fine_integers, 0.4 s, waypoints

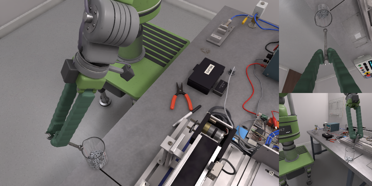R 772 371 1008, 46 -24 -86, 46 89 0, 13. Camera 870 689 1534, -48 -36 -80, -60 80 1
77166,37058,100828,6210,25368,-1748,1274

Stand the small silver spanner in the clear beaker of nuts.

75233,38469,96039,6200,25352,-1702,0
